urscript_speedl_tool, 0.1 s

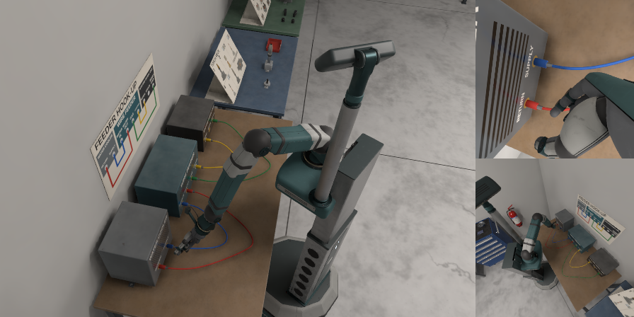R -193 1434 751, -69 34 -64, 10 92 39, 22, tips 15 21 124, 15 72 125, 7 44 74. Base. Camera 2438, 3 75 66, 100 -4 0

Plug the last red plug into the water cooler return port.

speedl(in_tool([-0.053, -0.175, -0.111, 0.02, -0.09, -0.04]), a=5)
rq_move(198)
set_thumb([0.000, 0.000, 0.000])
set_index([0.000, 0.000, 0.000])
set_middle([0.000, 0.000, 0.000])
set_base([0.000, 0.000, 0.00])
